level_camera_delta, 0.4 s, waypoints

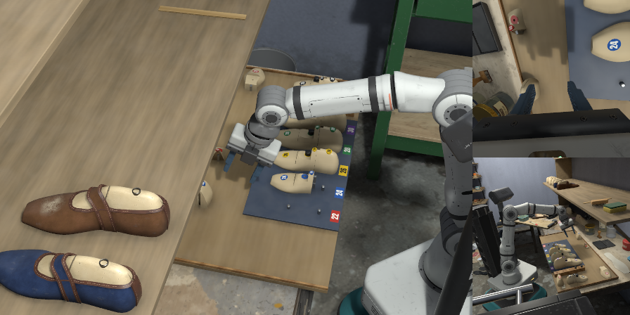R 16 1200 1183, -29 95 7, 92 30 -26, 55. Base. Camera 1293, 0 70 72, 100 0 0

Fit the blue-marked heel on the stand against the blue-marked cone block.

R414506479502502516500
